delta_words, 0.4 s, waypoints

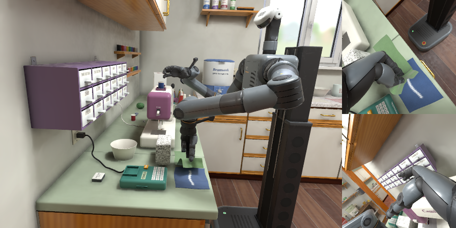R 33 92 1226, -3 14 -99, -99 -17 1, 96, tips 17 -13 122, 29 106 124, 6 107 125, -18 107 121. L 99 412 855, -1 87 -50, -2 -50 -87, 0, tips 16 -36 124, 24 -50 125, 6 -47 125, -14 -43 56. Camera 477, 1 25 97, 100 -4 0

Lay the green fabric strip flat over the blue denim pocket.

R right 0 L left 1 down 5 near 98 tipaway 0t503473489i499515494m500511494r500500500
